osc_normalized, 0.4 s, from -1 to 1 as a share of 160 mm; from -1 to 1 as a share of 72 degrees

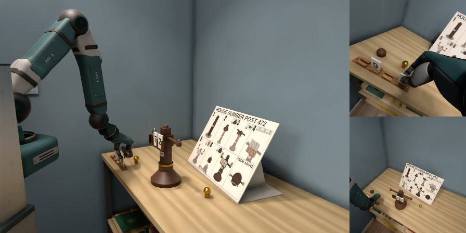R 457 -191 876, 24 19 -95, 62 -78 0, 0, tips 15 38 124, 16 53 126, 6 44 68. Base. Camera -612 -610 1278, 97 16 -19, 17 -99 0

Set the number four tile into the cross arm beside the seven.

[-0.071, -0.174, 0.330, -0.035, 0.038, 0.008, 1.00, -0.006, -0.006, 0.004, 0.000, 0.000, 0.000, 0.000, 0.001, -0.026, 0.000, 0.000, 0.000]
